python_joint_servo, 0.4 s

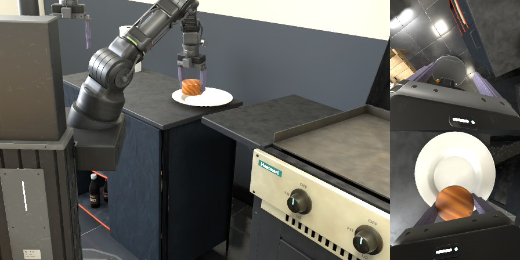R joints 43 32 26 84 -40 57 29, 547 -465 83, 10 -7 -99, -54 -84 0, 91. L joints -67 17 -31 100 -7 77 38, 391 -7 281, 0 0 -100, 0 -100 0, 110. Torso joints 540. Camera -1221 -391 618, 92 -5 -38, -4 -100 4
right.servo_j([0.755, 0.554, 0.454, 1.474, -0.701, 0.996, 0.509])
right.gripper.move(0.091)
left.servo_j([-1.173, 0.300, -0.548, 1.742, -0.130, 1.351, 0.671])
left.gripper.move(0.110)
torso.move(0.540)

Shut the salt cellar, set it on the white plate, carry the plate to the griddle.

right.servo_j([0.677, 0.765, 0.385, 1.124, -0.715, 1.092, 0.591])
right.gripper.move(0.081)
left.servo_j([-1.173, 0.299, -0.548, 1.743, -0.130, 1.352, 0.671])
